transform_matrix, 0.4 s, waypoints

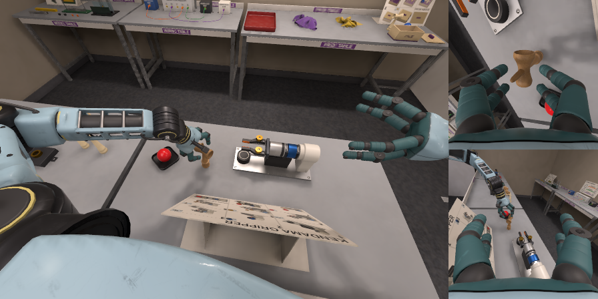R 456 -149 1223, 17 96 -20, 97 -13 21, 112, tips 19 -66 131, 19 66 131, -19 66 131, -19 -66 131. L 445 249 969, 40 -11 -91, -88 24 -42, 48, tips 19 32 131, 19 -32 131, -19 -32 131, -19 32 131. Base. Camera 122 26 1481, 55 21 -81, 36 -93 0
right matrix: -0.176 0.969 0.174 0.456 0.231 -0.131 0.964 -0.149 0.957 0.210 -0.201 1.223; gripper: 0.112; thumb: 0.019 -0.066 0.131; index: 0.019 0.066 0.131; middle: -0.019 0.066 0.131; ring: -0.019 -0.066 0.131
left matrix: -0.265 -0.875 0.404 0.445 -0.964 0.243 -0.107 0.249 -0.005 -0.418 -0.908 0.969; gripper: 0.048; thumb: 0.019 0.032 0.131; index: 0.019 -0.032 0.131; middle: -0.019 -0.032 0.131; ring: -0.019 0.032 0.131
base: 0.000 0.000 0.000

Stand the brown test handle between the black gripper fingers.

right matrix: -0.177 0.969 0.174 0.455 0.231 -0.131 0.964 -0.149 0.957 0.211 -0.200 1.223
left matrix: -0.265 -0.875 0.405 0.456 -0.964 0.242 -0.108 0.245 -0.003 -0.419 -0.908 0.935; ring: -0.019 0.033 0.131
